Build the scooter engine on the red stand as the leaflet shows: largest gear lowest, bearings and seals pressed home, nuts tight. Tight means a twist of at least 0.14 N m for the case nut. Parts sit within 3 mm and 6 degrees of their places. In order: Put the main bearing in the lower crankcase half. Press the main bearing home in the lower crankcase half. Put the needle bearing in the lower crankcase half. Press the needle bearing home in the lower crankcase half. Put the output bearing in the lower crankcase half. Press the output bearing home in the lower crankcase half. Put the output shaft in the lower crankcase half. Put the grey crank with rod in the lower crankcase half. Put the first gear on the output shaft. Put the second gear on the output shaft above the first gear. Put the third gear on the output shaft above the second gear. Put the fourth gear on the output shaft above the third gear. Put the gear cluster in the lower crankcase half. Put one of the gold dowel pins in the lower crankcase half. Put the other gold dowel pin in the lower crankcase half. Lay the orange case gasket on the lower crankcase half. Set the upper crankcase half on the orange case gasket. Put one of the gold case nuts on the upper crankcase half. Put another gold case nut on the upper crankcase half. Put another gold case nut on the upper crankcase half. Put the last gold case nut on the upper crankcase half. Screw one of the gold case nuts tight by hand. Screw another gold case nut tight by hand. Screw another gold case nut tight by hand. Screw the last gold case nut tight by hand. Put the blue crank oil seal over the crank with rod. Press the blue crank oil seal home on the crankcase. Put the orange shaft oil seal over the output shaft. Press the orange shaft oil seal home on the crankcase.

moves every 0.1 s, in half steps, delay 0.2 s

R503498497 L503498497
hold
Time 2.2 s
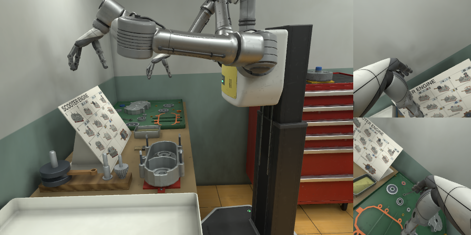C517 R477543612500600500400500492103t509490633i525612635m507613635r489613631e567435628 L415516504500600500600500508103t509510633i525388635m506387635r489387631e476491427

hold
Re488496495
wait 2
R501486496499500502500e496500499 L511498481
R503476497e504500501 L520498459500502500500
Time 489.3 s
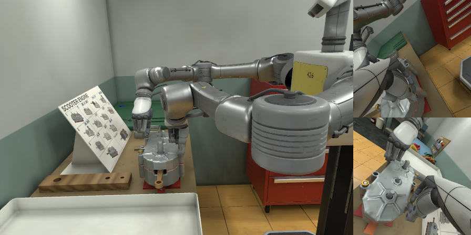C517 R470581476500600502465502406000t518539622i520561624m507548572r489545563e537532564 L503583439500600499486499401000t518458621i519440623m507453572r489456564e540529341

R504506498499616502500t500505498i500495498m500500499r500501500 L497494503498616499500t500496499i501504498m500500499
R504506498499616502500t500500501i500501500m500500502r500499502 L499494504498616499500t500501500i500499500m500500502r500501502
R504504498500592503500t500499500m500500503r500499502 L499494504500592500500
R503502500500548503500i500501500 L500494506500548500500t500502499i500498500r500500501
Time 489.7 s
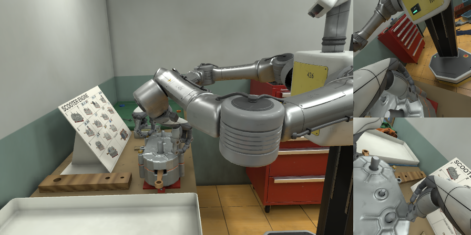C517 R470582476501600500408501460000t518539622i519562624m507548569r489546561e536539562 L503583438500600500419500442000t518457622i519441623m507453570r489456562e529533359

Rt500498500i500501500 Li500499500
Ri500501500 Lt500501499i500499499
Rt499495500i499505500 Lt499504499i499496499r500500501
Ri499506500m500499504r500499504 Lt499506500i498493500m500500504r500501504
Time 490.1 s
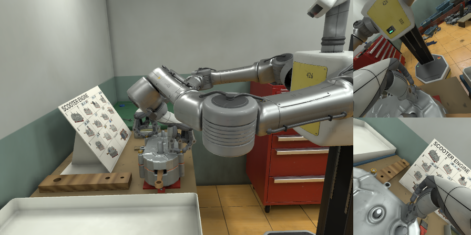C517 R470582475500600500400500490002t517537622i519564624m507548572r489545563e535541559 L503583438500600500405500469000t518461622i519437623m507452572r489456563e527533364

Rm499499506r500499506 Lt499507500i499493500m500500506r500501506
Ri500501500m499500506r500499506 Lt499503501i499497501m500500506r500500505
R501498498500492500500m500500504r500500504 L503498500500494500500i500500501r500500503
R501500498500454500500i499499500 L503500500499454502500m499500502r500500502e512496468
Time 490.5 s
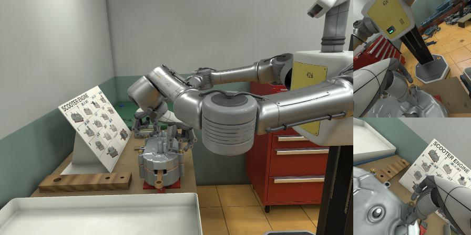C517 R470582476500600500400500490009t517533622i519569624m507547575r489544567e535541559 L503582439500600500405500470009t517467622i518431623m507453576r490457567e527533365

R503500500500412500500 L503500500499412502500i500501500
R504498501500392500500m500500501r500500501 L503498497500390500500m500500501
R502494501498388499500 L503498497503388500500m500500501e549492410
R500494500498390499500 L503498497503390500500
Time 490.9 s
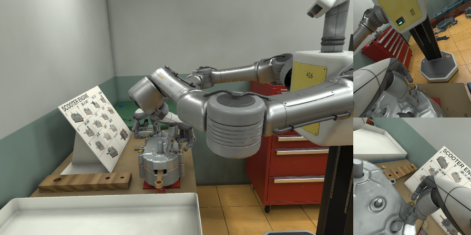C517 R470583475501600501409501460009t517533622i518569624m507547579r489544570e537539563 L502583439499600499419499442010t517468622i518430624m507453579r490457571e530532357

R499494502497394500500e479492469 L503498497502394501500
R501498498497394500500 L501500498502394501500
R501496498497394497500 L503498500503394503500
R503494497497394497500t501504500i501496500 L504498501503394503500t501496500i501504500
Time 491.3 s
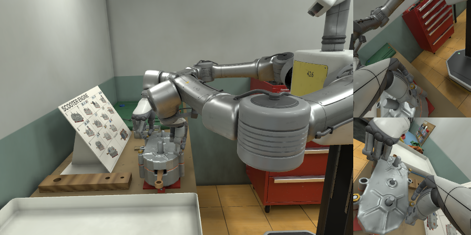C517 R470583476500600502473502404009t517533622i518569624m507547580r489544571e535535561 L502583439501600498494498400009t517468622i518430624m507453580r490457571e542528337

R504496495498390499500t501505500i501495500 L507498501503392503500t501495500i501506500e509552492
R503496497500388500500t501505500i501495500 L504498501502390504500t501495500
R504496498501386498500t501505500i500495500e458476344 L502498501500386503500t501495500i500506500
R504496498503404497500t500499500i500495500 L502498501500406503500t501495500i500500499
